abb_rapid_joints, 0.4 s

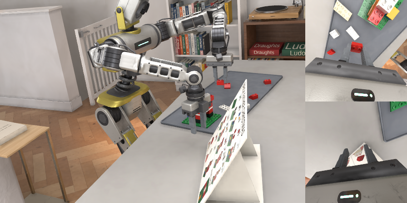R joints 104 33 -122 73 -71 71 42, 543 -233 85, 0 0 -100, 14 99 0, 46. L joints 105 30 -105 96 102 -82 -10, 452 107 145, 0 0 -100, -96 -28 0, 30. Torso joints 352. Base. Camera 1234 -1235 717, -62 69 -38, 77 62 -13
T_ROB_R: MoveAbsJ [104.3,33.1,-121.6,73.2,-70.6,71.3,41.7], vmax, fine, tool0;
T_ROB_R: g_MoveTo 46.4;
T_ROB_L: MoveAbsJ [105.1,30.0,-104.6,96.5,102.4,-82.0,-9.6], vmax, fine, tool0;
T_ROB_L: g_MoveTo 30.4;
Set_torso [351.9];
Set_base [0.0,0.0,0.0];

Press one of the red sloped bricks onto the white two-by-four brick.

T_ROB_R: MoveAbsJ [104.0,32.9,-121.7,73.1,-70.9,71.0,41.6], vmax, fine, tool0;
T_ROB_L: MoveAbsJ [103.1,16.1,-102.4,90.2,102.7,-81.2,-15.4], vmax, fine, tool0;
T_ROB_L: g_MoveTo 20.4;
